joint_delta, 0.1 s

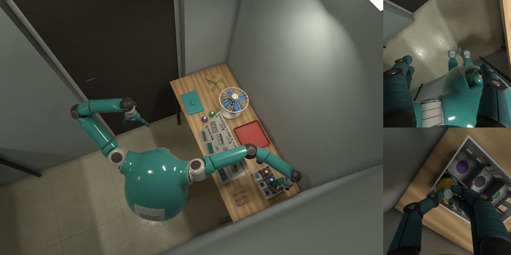R joints 93 78 129 59 68 80 -7, 103 -786 66, -13 7 -99, 25 97 3, 9, tips 0 -13 145, 12 15 146, -12 11 146. L joints 135 81 -63 127 -43 103 -5, 277 180 348, -1 0 -100, 0 -100 0, 126, tips 0 75 145, 12 -74 147, -12 -74 147. Torso joints 435. Base. Camera -266 -241 1681, 40 6 -92, 17 -99 1

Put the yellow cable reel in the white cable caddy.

R482497525499502487502491t500511495i500490496m500492497 B500500500
